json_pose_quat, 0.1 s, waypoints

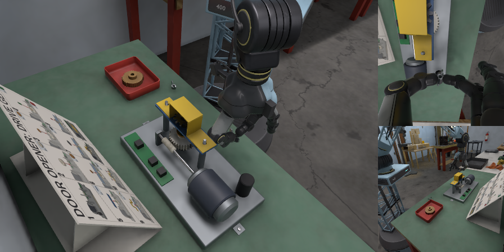R 727 215 168, 0 1 -100, -90 43 0, 8, tips 0 -18 158, 30 95 176, 0 13 160, -30 95 176. Camera 1167 286 676, -61 -26 -75, -46 89 7
{"arm": {"position": [0.727, 0.215, 0.168], "rotation": [0.003, -0.533, 0.846, 0.001], "gripper": 0.008, "thumb": [0.000, -0.018, 0.158], "index": [0.030, 0.095, 0.176], "middle": [0.000, 0.013, 0.160], "ring": [-0.030, 0.095, 0.176]}}

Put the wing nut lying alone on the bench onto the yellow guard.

{"arm": {"position": [0.730, 0.188, 0.176], "rotation": [0.000, -0.514, 0.858, 0.001], "gripper": 0.000, "thumb": [0.000, -0.011, 0.154], "index": [0.030, 0.096, 0.176], "middle": [0.000, 0.002, 0.154]}}
